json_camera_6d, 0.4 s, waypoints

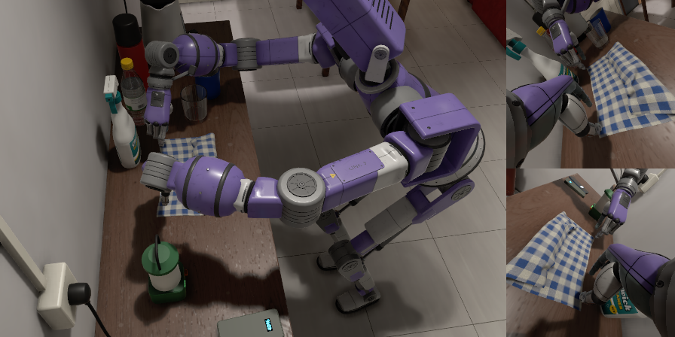R -250 -93 1296, -11 64 76, -6 76 -65, 25, tips 15 19 125, 15 75 125, 6 44 74, -10 41 66. L -227 60 1167, -11 67 74, 29 73 -62, 25, tips 15 -19 124, 15 -75 126, 6 -43 74, -10 -40 66. Base. Camera 985, 0 -65 -76
{"right": {"position": [-0.250, -0.093, 1.296], "rotation": [0.992, 0.113, 0.048, -0.056, 0.762, -0.645], "gripper": 0.025, "thumb": [0.015, 0.019, 0.125], "index": [0.015, 0.075, 0.125], "middle": [0.006, 0.044, 0.074], "ring": [-0.010, 0.041, 0.066]}, "left": {"position": [-0.227, 0.060, 1.167], "rotation": [0.952, -0.145, 0.268, 0.286, 0.729, -0.622], "gripper": 0.025, "thumb": [0.015, -0.019, 0.124], "index": [0.015, -0.075, 0.126], "middle": [0.006, -0.043, 0.074], "ring": [-0.010, -0.040, 0.066]}, "base": [0.000, 0.000, 0.000]}

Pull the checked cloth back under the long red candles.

{"right": {"position": [-0.254, -0.066, 1.329], "rotation": [0.994, 0.072, 0.081, -0.003, 0.763, -0.646], "gripper": 0.025, "thumb": [0.015, 0.018, 0.124], "index": [0.015, 0.075, 0.125], "middle": [0.006, 0.043, 0.074], "ring": [-0.010, 0.041, 0.066]}, "left": {"position": [-0.233, 0.084, 1.202], "rotation": [0.978, -0.066, 0.200, 0.180, 0.750, -0.637], "gripper": 0.025, "thumb": [0.015, -0.019, 0.124], "index": [0.015, -0.074, 0.125], "middle": [0.006, -0.043, 0.073], "ring": [-0.010, -0.040, 0.066]}, "base": [0.000, 0.000, 0.000]}
